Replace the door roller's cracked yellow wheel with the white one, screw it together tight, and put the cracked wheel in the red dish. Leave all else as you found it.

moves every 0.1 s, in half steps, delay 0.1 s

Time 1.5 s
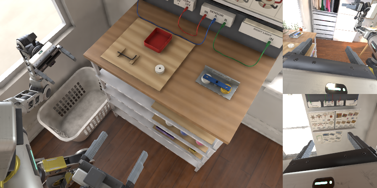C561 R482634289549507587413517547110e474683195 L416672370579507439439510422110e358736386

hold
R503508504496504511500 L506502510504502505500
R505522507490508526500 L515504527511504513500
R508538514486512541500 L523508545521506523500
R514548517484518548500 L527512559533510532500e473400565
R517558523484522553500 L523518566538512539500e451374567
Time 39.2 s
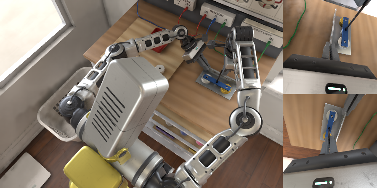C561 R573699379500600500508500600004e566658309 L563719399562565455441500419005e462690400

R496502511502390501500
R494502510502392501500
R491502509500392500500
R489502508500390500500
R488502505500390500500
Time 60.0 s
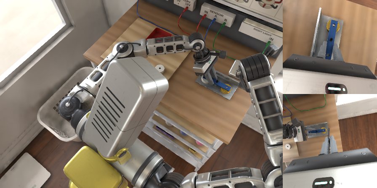C561 R580670351529589536583496444004e580656270 L567719381543584468440500420021e472680393

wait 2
L500496500
L500492500
L500490500
L500494500
L500494500
L500492500
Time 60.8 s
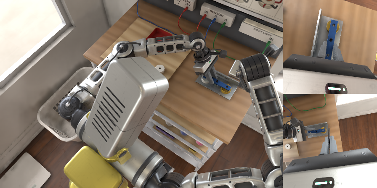C561 R580671351529589536583496444004e580656270 L567718381543584468440500420021e472679393

L500490500
L499492502
L499492502
L500486500
L500482500
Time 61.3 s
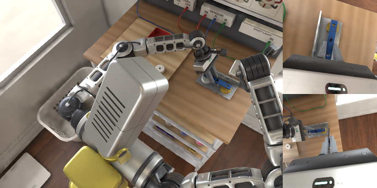C561 R580670351529589536583496444004e580656270 L567716381543584468440500420021e472678393

L500482500
hold
hold
hold
L495484502
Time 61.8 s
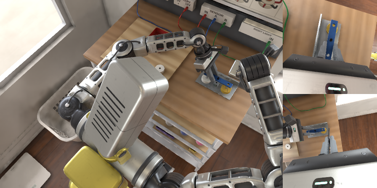C561 R580670351529589536583496444004e580656270 L567713381543584468440500420021e472676392

L482470508
L452470521e453480531
L424482533e423486546
R500500500 L411486540
L406488541
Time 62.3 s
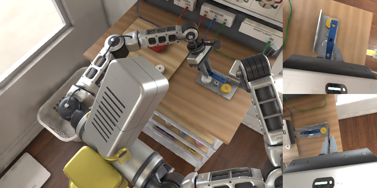C561 R580670351529589536583496444004e580656270 L557707385544584468440501420021e462673399

L404486540
L403488542
L405490543
L405492543
L403494542
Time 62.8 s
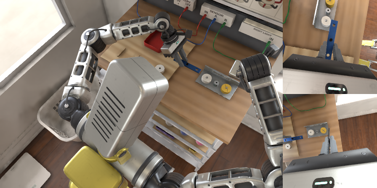C561 R580670351529589536583496444004e580656270 L532704397544584468440500420021e438674408

L404496540e414504502
L404500540
L406504541
L405508543
L405508543
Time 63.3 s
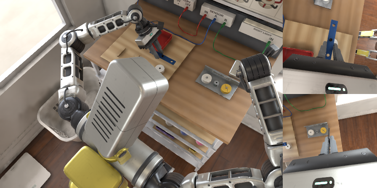C561 R580670351529589536583496444004e580657270 L505703408544584468440500420021e414676408

L406510541
L407512539
L406514541
L409514540e445508476
L420522536499498502500e452504475
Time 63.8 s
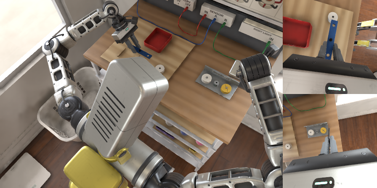C561 R580670351529589536583496444004e580656270 L479706420544584468440500420021e396681403

L437534527
L463542516500500500500
L487544507
L500542500
L501538498
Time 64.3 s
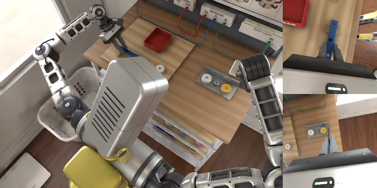C561 R580670351529589536583496444004e580656270 L465716426544584468441500419021e387683399

L500522500
hold
hold
L500500500500500500515
hold
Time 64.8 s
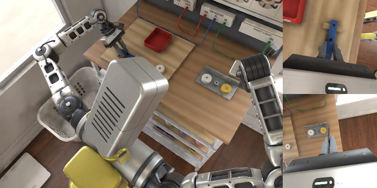C561 R580670351529589536583496444004e580656270 L465721426544584468441500419021e386684399

hold
hold
L499498502
L492484507
L487466511
L503454504500496500500
